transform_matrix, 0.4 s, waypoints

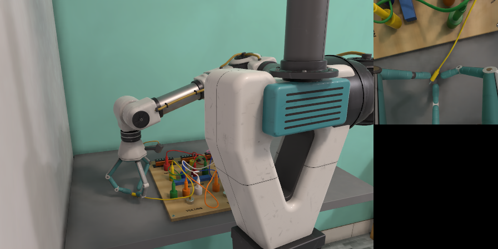R 505 116 -5, 0 0 -100, -64 77 0, 25, tips 0 -19 167, 17 10 167, -16 9 168. Base. Camera -316 320 516, 86 -40 -31, -43 -90 -1
matrix: -0.772 -0.636 -0.001 0.505 -0.636 0.772 -0.004 0.116 0.004 -0.003 -1.000 -0.005; gripper: 0.025; thumb: 0.000 -0.019 0.167; index: 0.017 0.010 0.167; middle: -0.016 0.009 0.168
base: 0.000 0.000 0.000

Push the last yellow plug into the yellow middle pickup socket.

matrix: -0.781 -0.624 -0.004 0.503 -0.624 0.781 0.000 0.116 0.004 0.003 -1.000 -0.023; gripper: 0.026; thumb: 0.000 -0.020 0.167; index: 0.017 0.009 0.167; middle: -0.016 0.010 0.168
base: 0.000 -0.001 0.000
